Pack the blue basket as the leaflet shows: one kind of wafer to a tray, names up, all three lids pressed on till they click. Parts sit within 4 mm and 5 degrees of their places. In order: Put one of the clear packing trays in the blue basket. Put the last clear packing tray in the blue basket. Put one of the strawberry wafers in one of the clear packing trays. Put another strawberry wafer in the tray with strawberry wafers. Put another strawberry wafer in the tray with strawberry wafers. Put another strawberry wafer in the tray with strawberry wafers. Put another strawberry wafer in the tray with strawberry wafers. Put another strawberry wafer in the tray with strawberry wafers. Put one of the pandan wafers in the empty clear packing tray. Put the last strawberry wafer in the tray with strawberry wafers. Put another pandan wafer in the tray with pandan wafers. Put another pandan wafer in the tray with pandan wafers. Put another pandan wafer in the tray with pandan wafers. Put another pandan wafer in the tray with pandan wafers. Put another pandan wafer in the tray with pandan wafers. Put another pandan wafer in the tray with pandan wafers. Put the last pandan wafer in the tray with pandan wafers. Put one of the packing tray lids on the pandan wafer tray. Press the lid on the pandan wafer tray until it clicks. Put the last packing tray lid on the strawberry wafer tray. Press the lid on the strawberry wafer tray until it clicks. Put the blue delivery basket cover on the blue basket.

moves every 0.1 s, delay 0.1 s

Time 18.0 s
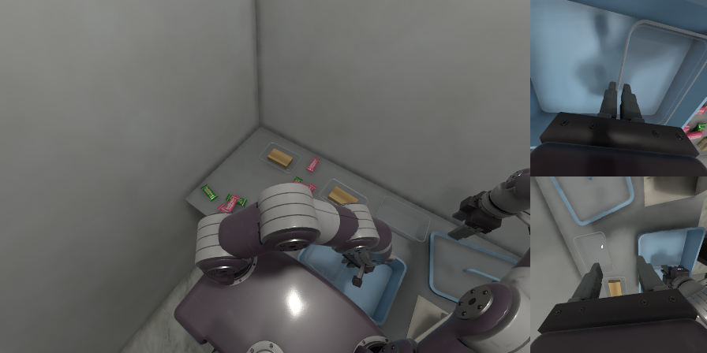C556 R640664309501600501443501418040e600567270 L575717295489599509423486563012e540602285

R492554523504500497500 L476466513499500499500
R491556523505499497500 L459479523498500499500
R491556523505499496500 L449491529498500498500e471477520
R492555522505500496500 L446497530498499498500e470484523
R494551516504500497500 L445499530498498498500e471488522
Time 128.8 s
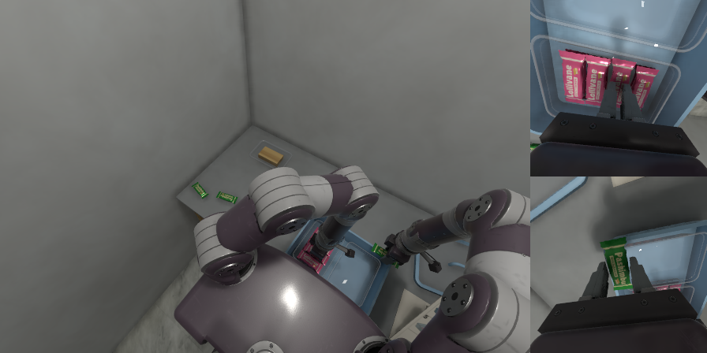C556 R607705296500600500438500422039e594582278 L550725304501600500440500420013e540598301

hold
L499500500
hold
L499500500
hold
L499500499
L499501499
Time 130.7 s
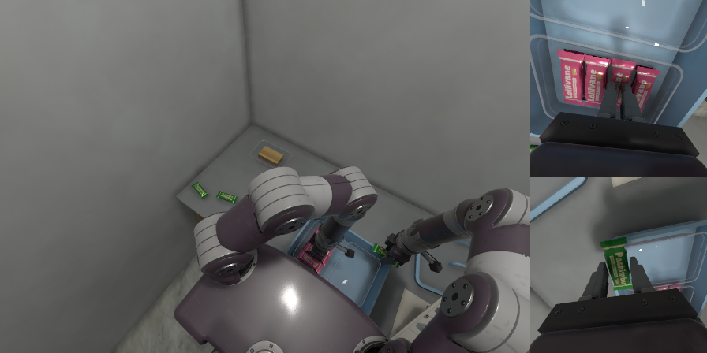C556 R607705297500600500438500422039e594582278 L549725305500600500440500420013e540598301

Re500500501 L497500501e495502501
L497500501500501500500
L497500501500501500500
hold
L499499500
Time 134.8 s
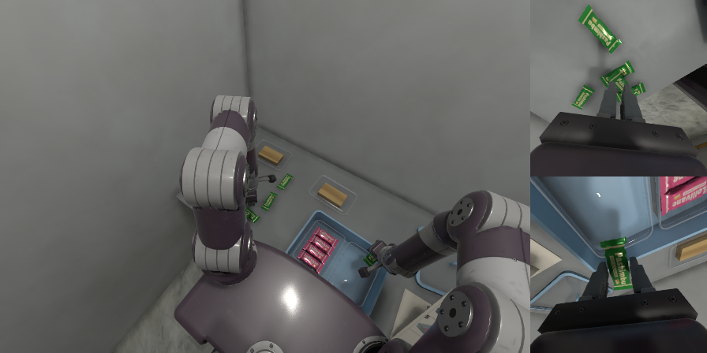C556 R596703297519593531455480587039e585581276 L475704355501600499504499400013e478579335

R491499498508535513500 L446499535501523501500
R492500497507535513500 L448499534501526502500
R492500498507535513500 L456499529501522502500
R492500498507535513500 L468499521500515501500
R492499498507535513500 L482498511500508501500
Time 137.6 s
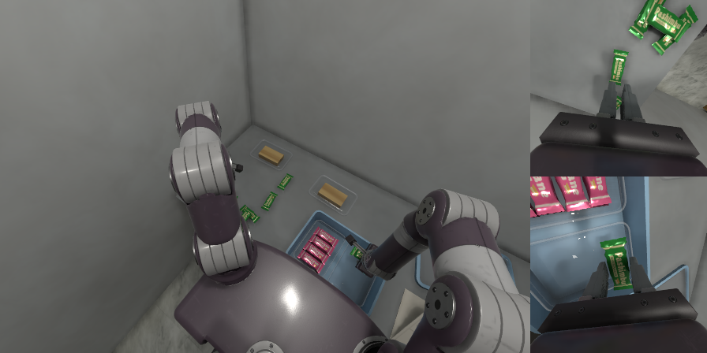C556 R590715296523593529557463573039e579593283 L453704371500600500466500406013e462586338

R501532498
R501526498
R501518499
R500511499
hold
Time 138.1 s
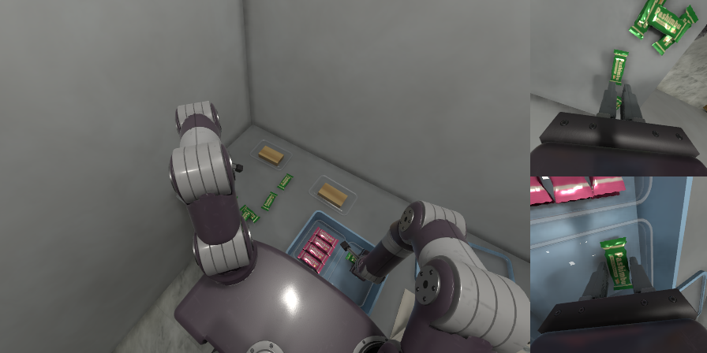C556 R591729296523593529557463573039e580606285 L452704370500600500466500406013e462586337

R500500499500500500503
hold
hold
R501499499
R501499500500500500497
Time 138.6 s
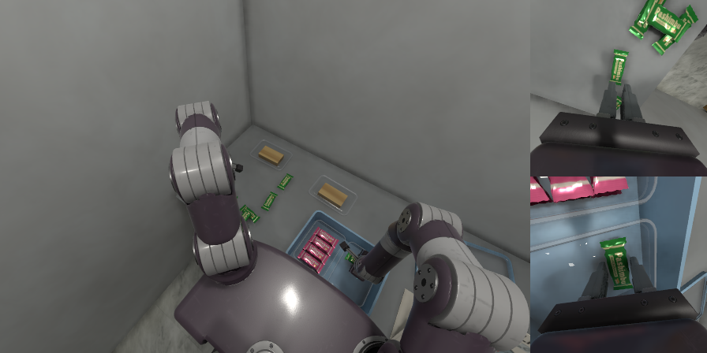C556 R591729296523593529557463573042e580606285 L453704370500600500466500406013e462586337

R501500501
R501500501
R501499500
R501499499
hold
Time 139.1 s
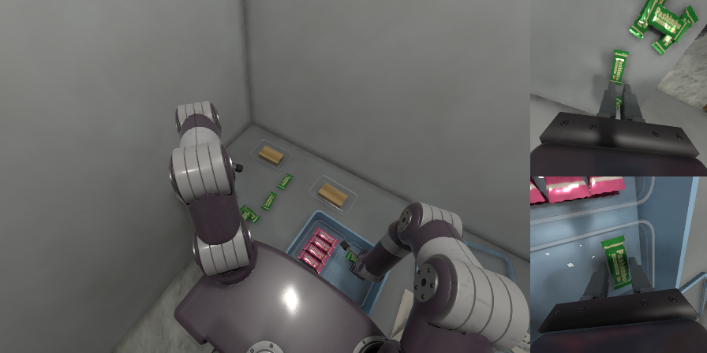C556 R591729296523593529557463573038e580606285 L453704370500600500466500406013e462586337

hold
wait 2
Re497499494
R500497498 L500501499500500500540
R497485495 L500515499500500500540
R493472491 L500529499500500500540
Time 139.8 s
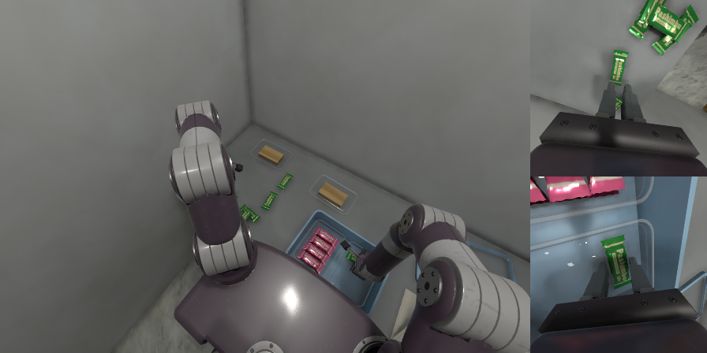C556 R590725296523593529557463573038e579603283 L452706371500600500466500406046e461588338

R490460487 L500536499500500500510
R492453485 L500535499
R509458489496500503500 L500521498
R531468495492500506500
R551483501490500508500
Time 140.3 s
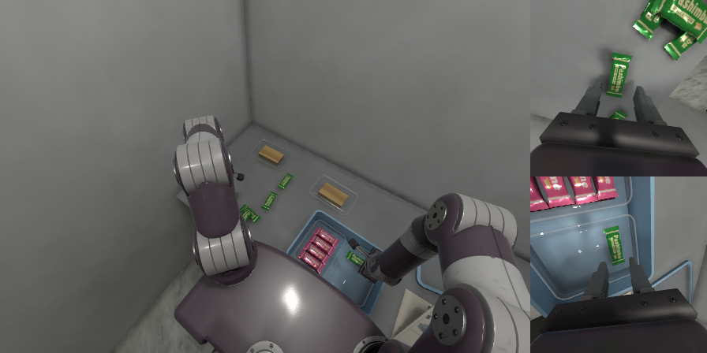C556 R594704290519595524559470575038e583580275 L453720370500600499466499406056e461599342

R560494506489500508500
R554499505489500506500e534502497
R543499505491500505500e529504502 Le500500500
R537499505493500505500
R537499502494501505500
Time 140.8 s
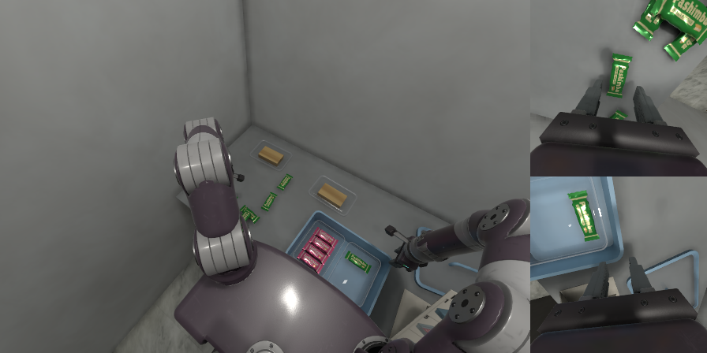C556 R621705295505600506562493578038e600583272 L452722370500600499466499406056e460601341

R535499502494500504500
R528498502495500503500
R515499501
R504499500499500500500
hold
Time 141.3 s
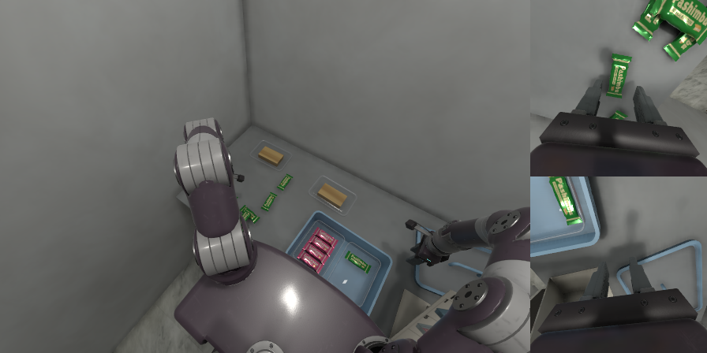C556 R630705296500600500562500579038e605587272 L452722370500600499466499406056e460601342

L500499499
hold
L501500499
L501508500
L501517500
L500520500
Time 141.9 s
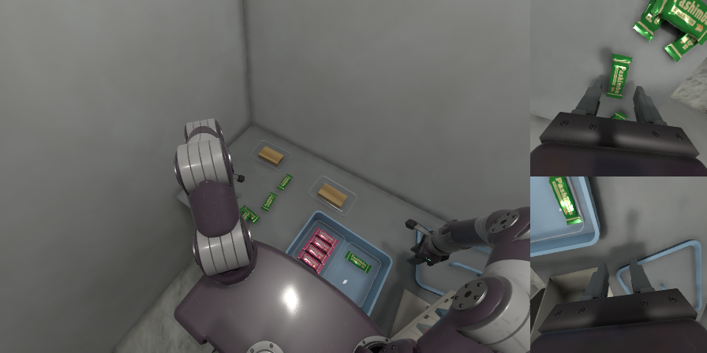C556 R630705296500600500562500579038e605587272 L452725371500600499466499406056e460605343

L500518499501500500500
L500515498
L500511499
L500506499
hold
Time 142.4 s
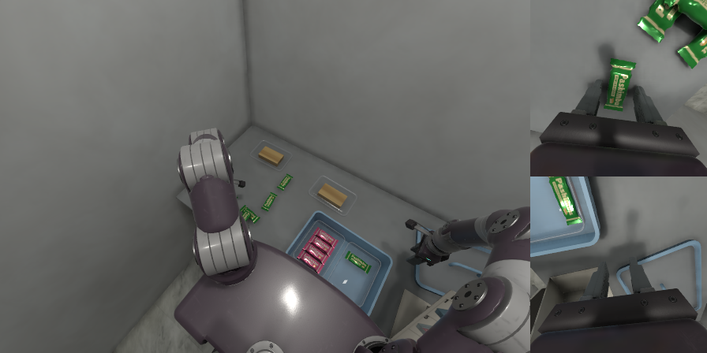C556 R630705296500600500562500579038e606587272 L453733371500600500466500406056e460612343

hold
hold
L500499499500500500481
hold
hold
hold
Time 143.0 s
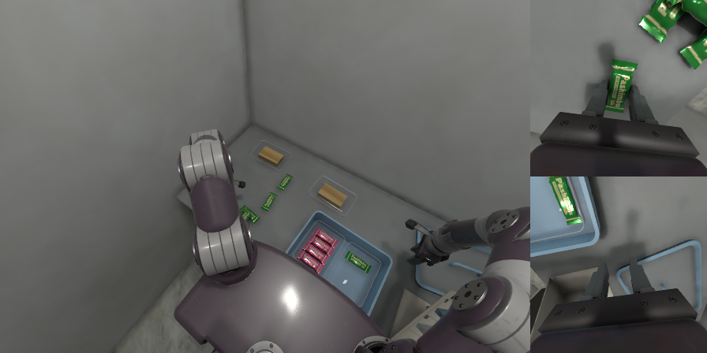C556 R630705296500600500562500579038e606587272 L453734371500600500466500406039e460612343

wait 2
L500486499
L501471499
L501457499500501500500
L504450496500503500500
L514451488499511501500
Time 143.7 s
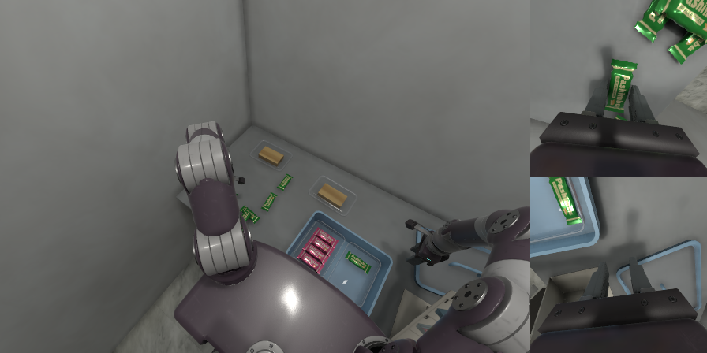C556 R630705296500600500562500579038e606587272 L453720370500600500465500406039e461597341

L525458479497520501500
L536473471496529501500
R500500499 L544488465495536501500
L548496462495539501500
L548499461494539501500
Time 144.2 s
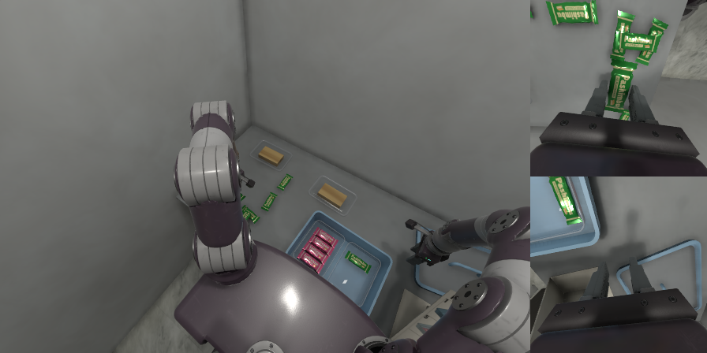C556 R630705296500600500562500579038e605587272 L471705357496600496425495434039e476582334

L548500461494539500500
L547500461494538499500
L547499461493538498500
L548499461492539498500
L548500461492538497500e542500483
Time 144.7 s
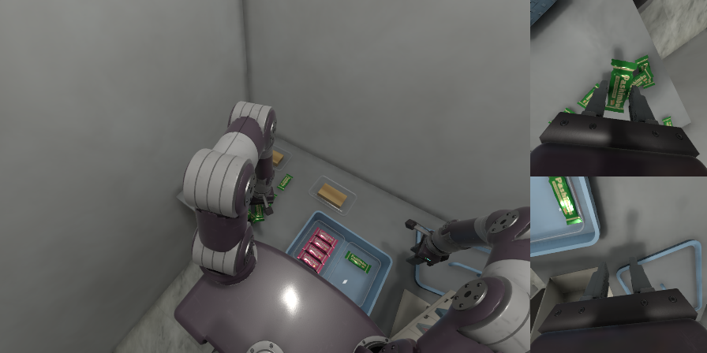C556 R630705296500600500562500579038e605587272 L499705335490599489401491509039e499580328

L547500460492538496500e540502478
L547500460492539496500e540502476
L547499461491538496500
L548499462490538495500
L547499462490537495500
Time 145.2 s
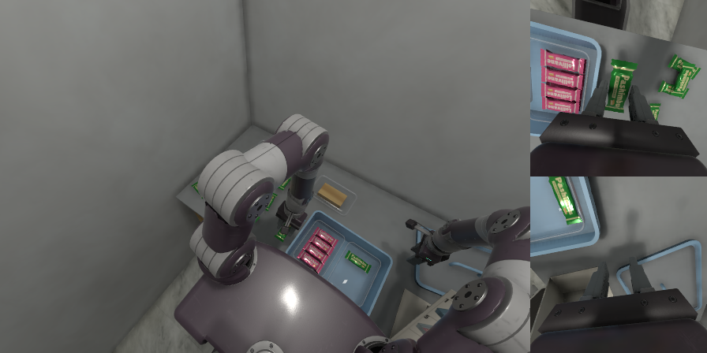C556 R630705296500600500562500579038e605587272 L522704316485598484427500568039e521581314

L547500461490538494500
L547499461489538493500
L547499462488537493500
L547499462488537493500
L547499462488537493500
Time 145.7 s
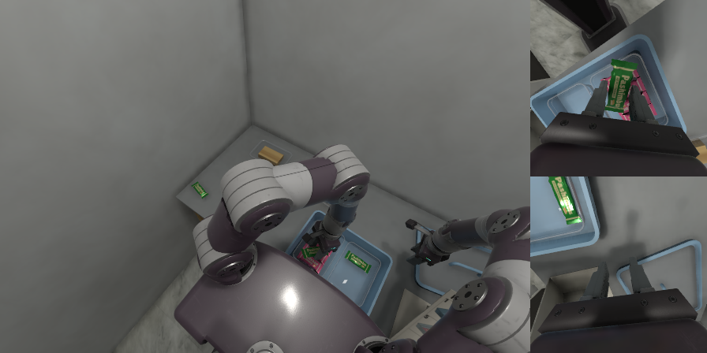C556 R630705296500600500562500579038e605587273 L551704294480595477497523597039e535586298

L547499462488536492500
L546501462488535491500
L542504465489533492500
L529513476492522494500
L513520488495510496500
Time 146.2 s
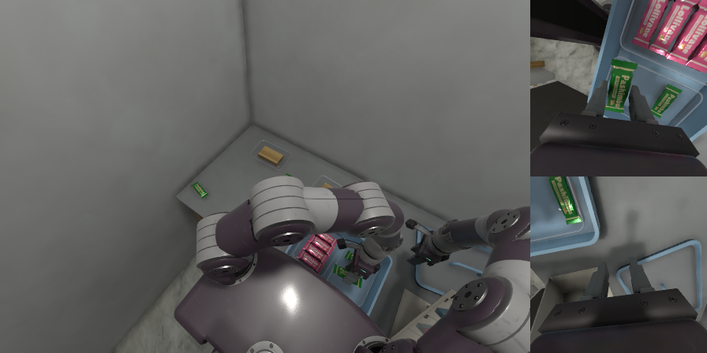C556 R629705296500600500562500579038e604587273 L573707276476593472554537576039e545598288

L504514496498504498500
L501505499
hold
hold
hold
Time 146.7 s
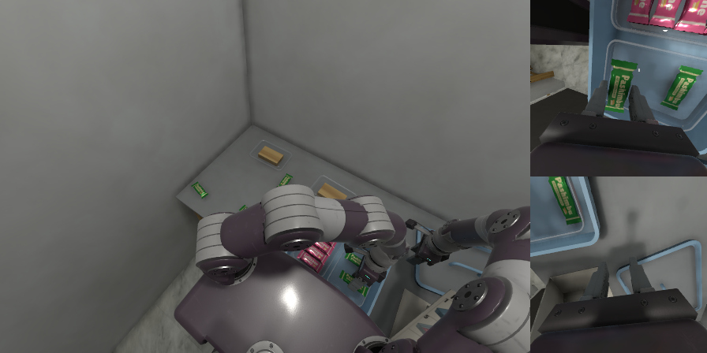C556 R630705296500600500562500579038e605587273 L574711275476593471557537573039e546603287

hold
hold
L498499500
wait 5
R498498500 L498499501
hold
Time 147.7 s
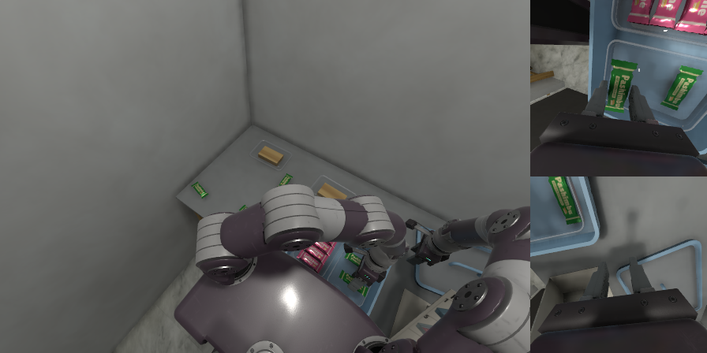C556 R629705296500600500562500579038e604586273 L574711275477593471557537573039e546602287

R498498500
hold
hold
R499499500 L498512500
L496525501
L496533501500500499500
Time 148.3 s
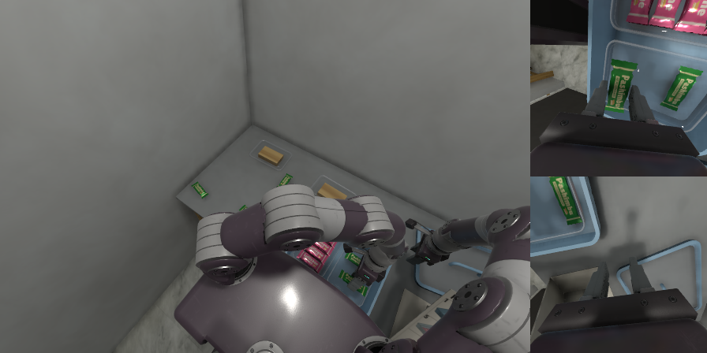C556 R629704296500600500562500579038e604586273 L574717276476593471557538573039e547607288

L496535500
L497526499
L498516499
L499507500
L499501500500500499503
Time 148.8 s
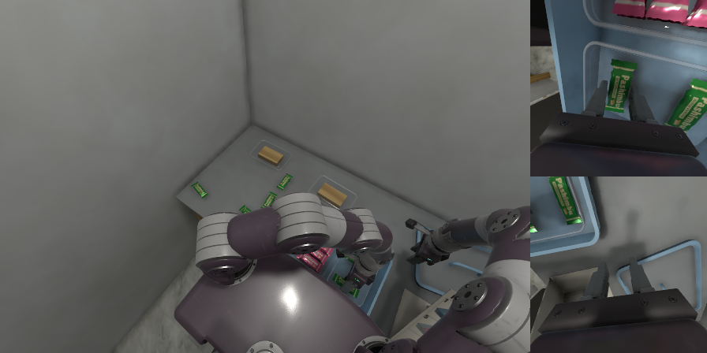C556 R629704296500600500562500579038e604586273 L573729275477593471557537573039e547618288

hold
hold
L498499499
L498499498500500500496
L497499498
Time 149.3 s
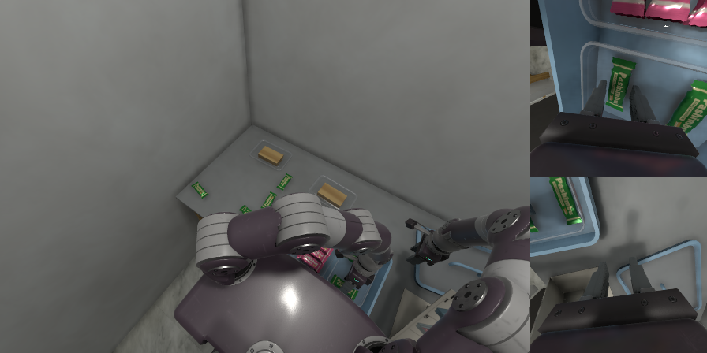C556 R629704296500600500562500579038e604586273 L573729275477593471558537573038e547618287

L497499498
hold
hold
hold
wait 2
L502488503
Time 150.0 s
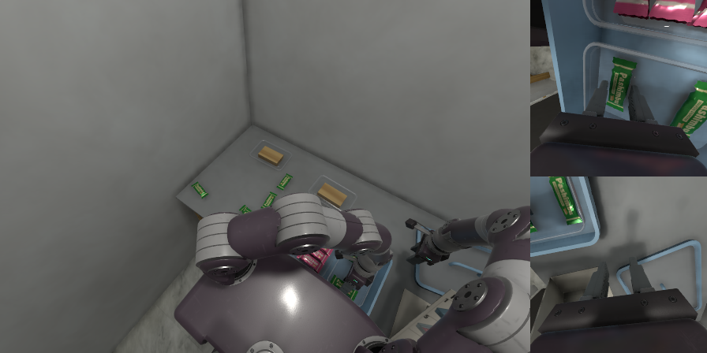C556 R629704296500600500562500579038e604586273 L572729275477593471557537573038e547618287

L505474507
L508462512
L507456515500499501500
L498456521502495501500
L484463527504490502518
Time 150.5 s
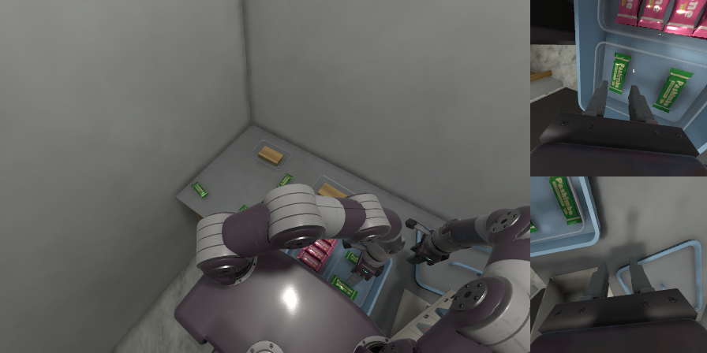C556 R629704296500600500562500579038e604586273 L574708284479593471553536577039e545601291

L466478531506485503500
L452492533508481503500
L444499533509479503500
L442500532509478503500
L443500532508478503500
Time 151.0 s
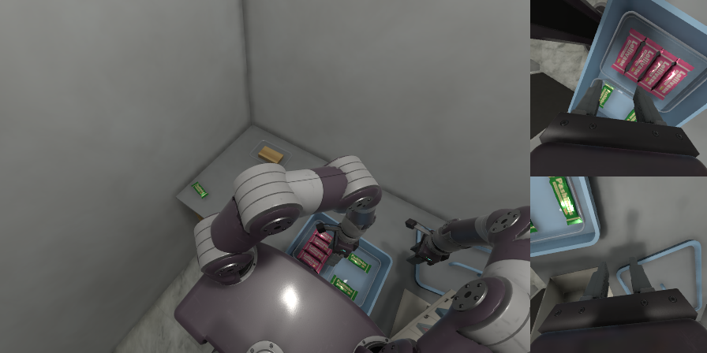C556 R629704296500600500562500579038e605586273 L551704299484596477523526594056e533586302

L443500532508478503500
L443501532508478502500
L443501532508478501500
L443500533508478501500
L444500534508477501500
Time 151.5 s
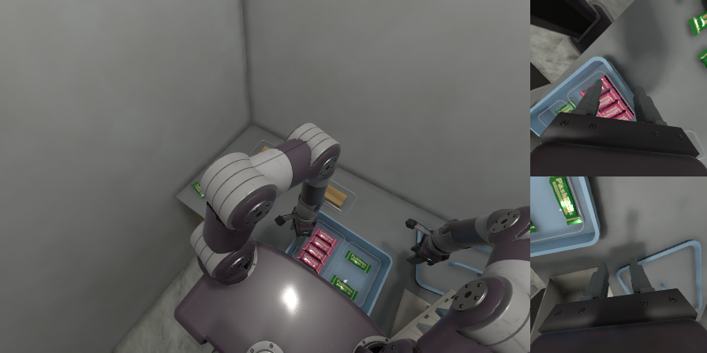C556 R630704296500600500562500579038e605586272 L521704317490598485481513597056e515580316

Re499501500 L444500534508476501500e463496531
L446500534508475501500
L445500533507473500500
L444500531507472499500
L443501527507471499500
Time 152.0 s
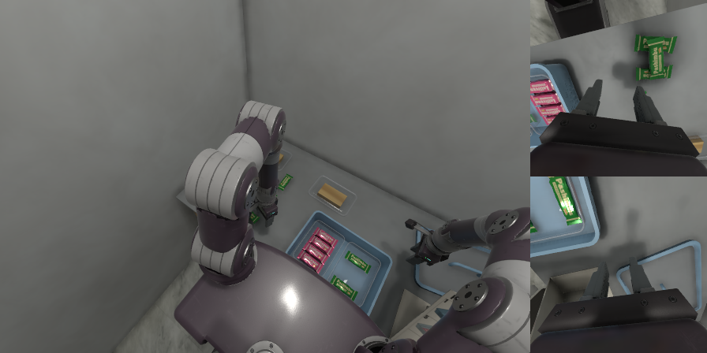C556 R630705296500600500562500579038e605587272 L488706336498600495433502574056e490579330

L447505523506472499500
L463519515504481499500
L481532508503491500500
L493533505
L499527502501499500500
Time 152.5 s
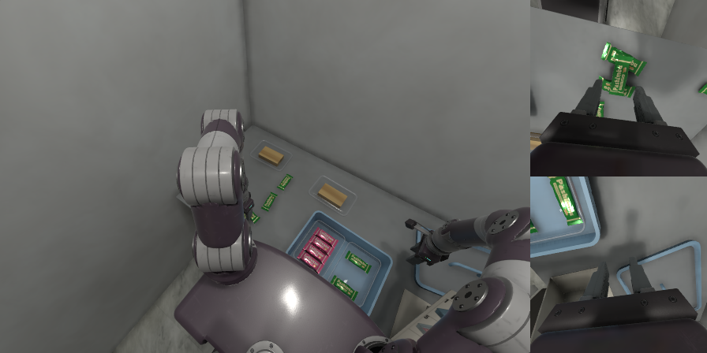C556 R630705296500600500562500579038e605587272 L475718342500600499417500556056e475591333

L500515500
L499504500
hold
hold
hold
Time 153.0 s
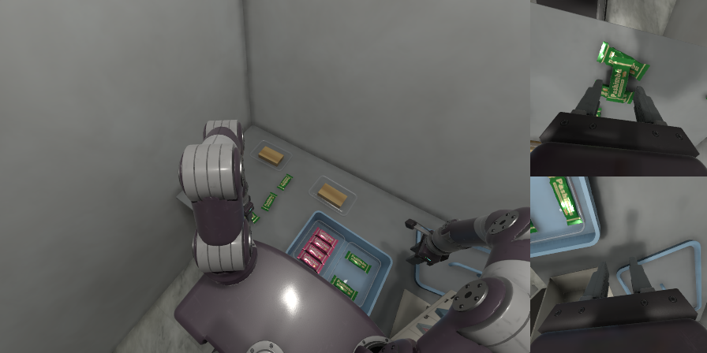C556 R630705296500600500562500579038e605587272 L474722342500600500417500556056e474595334

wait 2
L500500499
L501500499
R501500499
hold
R500499499
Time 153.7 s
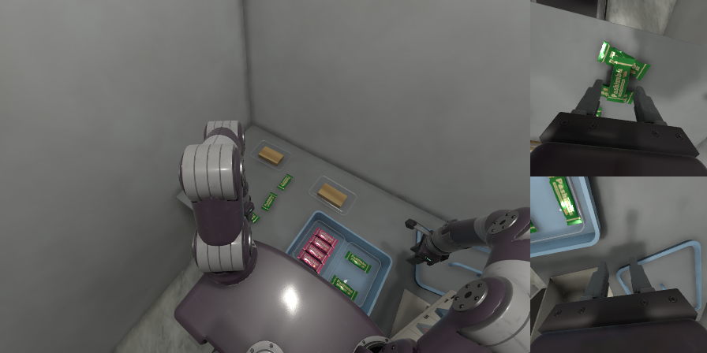C556 R630705296500600500562500579038e605587272 L475722342500600500417500556056e475595334

hold
L499500499
L499506499
L499512499
L499513499
L500510500
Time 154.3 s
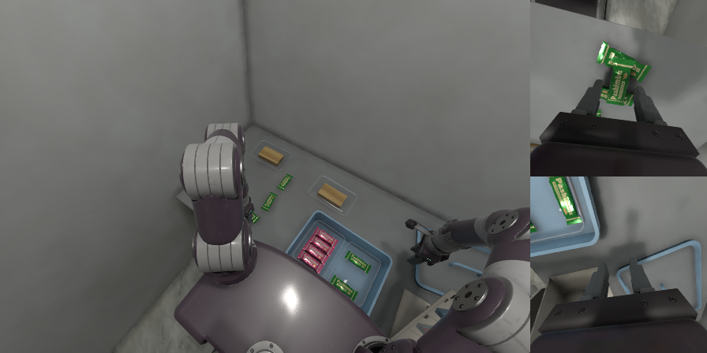C556 R630705296500600500562500579038e605587272 L474726342500600500417500556056e475600334

L500509499
L500508499
hold
hold
hold
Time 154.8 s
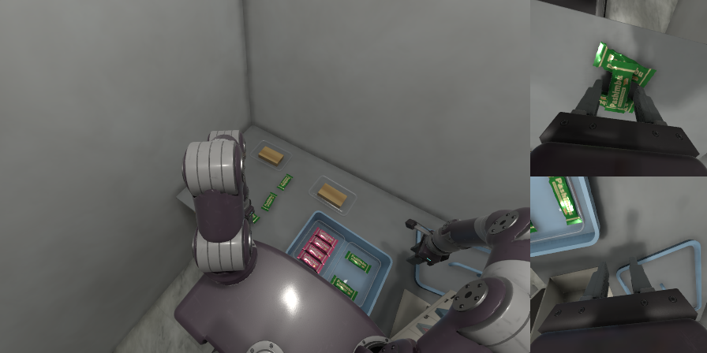C556 R630705296500600500562500579038e605587272 L475730342500600500417500556056e475603334

L500500499500500501481
hold
hold
hold
L499499500
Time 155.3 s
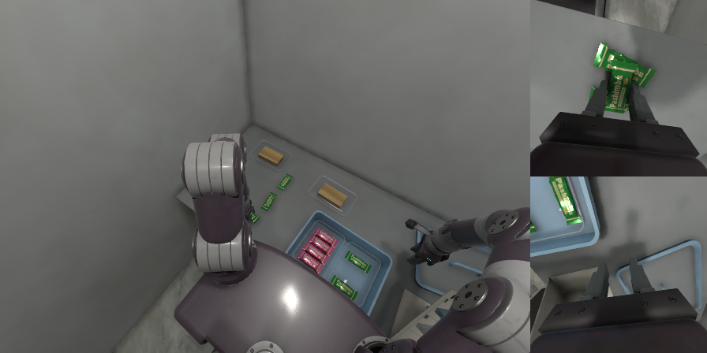C556 R630705296500600500562500579038e605587272 L475730342499600500417500556039e475604332

hold
hold
hold
R512499494 L500486499
R526499489 L500472499
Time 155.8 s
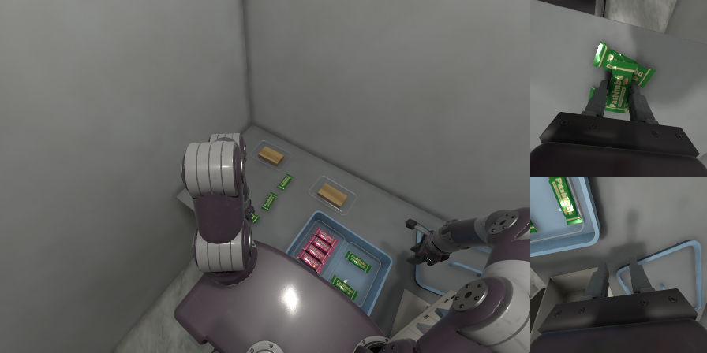C556 R632705295500600500562500579038e607588271 L475728342500600500417500556039e475601331

R541499483 L501460499
R551499480 L504452499500498499500
R545499482 L519457498501493499500
R531500487 L537469497501487498500
R517499493 L551482493502482497500
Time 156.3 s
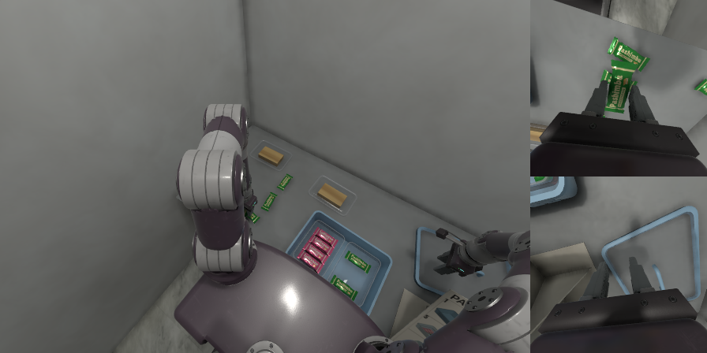C556 R655705287500600500562500579038e617594264 L486705342501600502410500543039e482580333

L559495486502479496500
L560500479502477495500
L558500472502477494500
L555500466502478494500
L554500462502479494500
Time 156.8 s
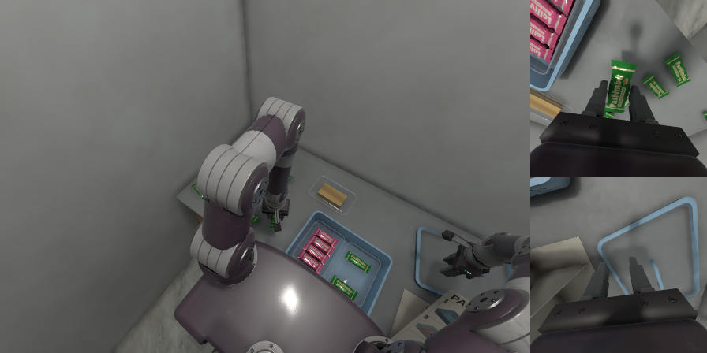C556 R655705287500600500562500579038e617594263 L514705330505600508400504506039e511578325

L554499462502479494500
L553499463501479493500
L555499465500480493500
L556499467500480493500
L557499470500479493500
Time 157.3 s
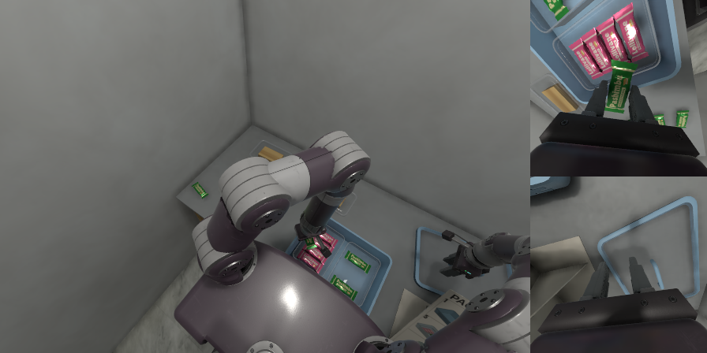C556 R655705287500600500562500579038e617594263 L544705312510598515406514468039e533579301

L558499471500478492500
L559498469499478492500
L557498468499478492500
L555501467499478491500
L549504468499480492500
